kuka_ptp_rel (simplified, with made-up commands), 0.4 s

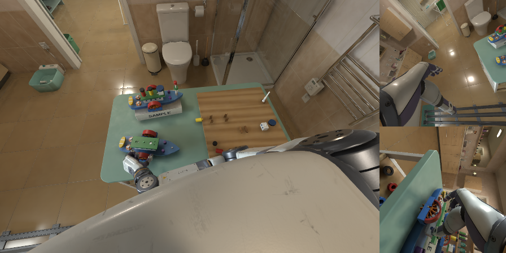R joints 19 7 -85 100 -40 -75 10, 396 96 71, 72 -37 -58, 46 89 0, 55, tips 15 -1 125, 15 95 126, 6 43 74, -10 40 64, -22 38 58. L joints -49 78 99 113 95 -103 11, 338 506 532, 0 0 -100, -100 0 0, 96, tips 15 12 123, 21 -106 124, 4 -106 125, -13 -107 122, -28 -104 102. Torso joints 872. Base. Head -23 60. Camera 111 -26 706, 46 -20 -87, -39 -92 0

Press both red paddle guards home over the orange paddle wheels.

R: PTP_REL {A1 8.13, A2 9.26, A3 1.85, A4 10.17, A5 24.22, A6 11.70, A7 -9.84}
R: GRIP(71.5)
R: SET_thumb({thumb_x 0.0, thumb_y -5.6, thumb_z -1.0})
R: SET_index({index_x 0.0, index_y 5.6, index_z -1.0})
R: SET_ring({ring_x 0.0, ring_y 0.0, ring_z 1.3})
R: SET_little({little_x -0.2, little_y 0.7, little_z 1.1})
L: PTP_REL {A1 -0.04, A2 -0.05, A3 -0.07, A4 -0.08, A5 -0.03, A6 0.09, A7 -0.11}
